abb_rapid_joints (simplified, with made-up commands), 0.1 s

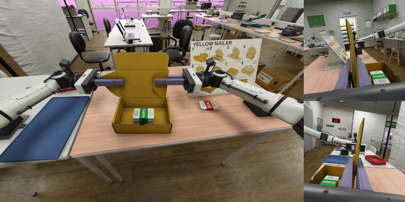R joints 71 38 -79 70 -10 61 -95, 552 -24 976, -3 100 0, 100 3 -3, 9. L joints 65 47 -67 66 -16 72 -93, 553 130 975, 2 -100 -1, -100 -2 2, 15. Torso joints 267. Base. Head 0 44. Camera 152 0 1239, 72 0 -70, 0 -100 0
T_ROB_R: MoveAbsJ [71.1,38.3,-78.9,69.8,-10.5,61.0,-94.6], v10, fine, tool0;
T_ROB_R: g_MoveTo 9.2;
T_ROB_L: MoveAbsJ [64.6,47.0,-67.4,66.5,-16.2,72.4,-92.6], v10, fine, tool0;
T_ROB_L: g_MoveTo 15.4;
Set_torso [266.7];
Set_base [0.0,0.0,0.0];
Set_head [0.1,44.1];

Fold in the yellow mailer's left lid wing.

T_ROB_R: MoveAbsJ [71.1,38.4,-78.8,69.8,-10.5,61.0,-94.8], v10, fine, tool0;
T_ROB_R: g_MoveTo 0.0;
T_ROB_L: MoveAbsJ [64.1,49.7,-66.0,62.8,-15.8,77.8,-93.1], v300, fine, tool0;
Set_base [0.1,-0.1,0.0];
